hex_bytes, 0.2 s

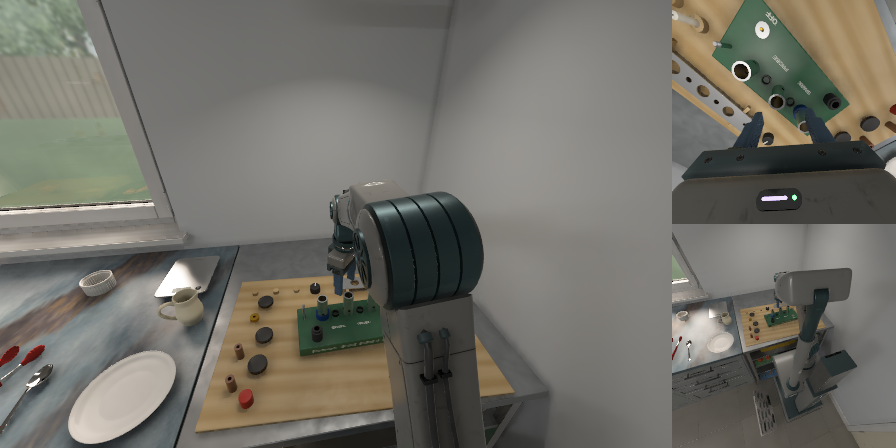R 25 474 529, -1 100 1, -51 0 -86, 60. Base. Camera 1538, 0 48 88, 100 0 0

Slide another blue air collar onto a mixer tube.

A396598657FF80F90A74D800800800
